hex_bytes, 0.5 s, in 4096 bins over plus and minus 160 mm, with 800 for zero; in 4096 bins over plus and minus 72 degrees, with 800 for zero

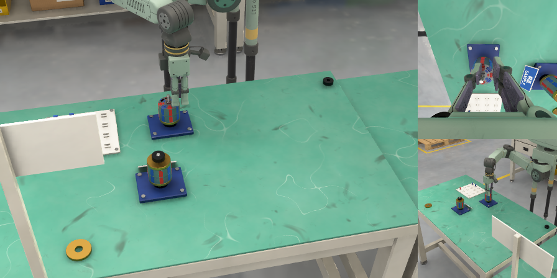R -86 972 1269, 0 100 0, 21 0 -98, 23. Base. Camera 1088, 0 67 75, 100 0 0

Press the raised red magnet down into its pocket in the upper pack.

7F6822875800800800CEA800800800
